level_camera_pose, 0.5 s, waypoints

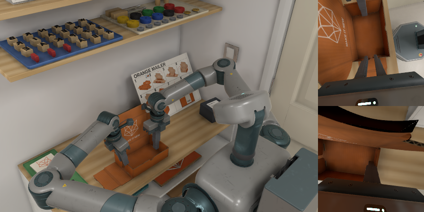R 3 1023 1128, -2 100 -1, 74 2 67, 0. L -140 991 998, 17 97 17, 66 1 -75, 24. Base. Camera 1055, 1 57 82, 100 -2 0
R501756532498600499574502567000 L465748499517597517566501425024 B500500500

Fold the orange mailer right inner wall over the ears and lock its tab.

R501761533498600499574502567000 L465753499517597515566500425029
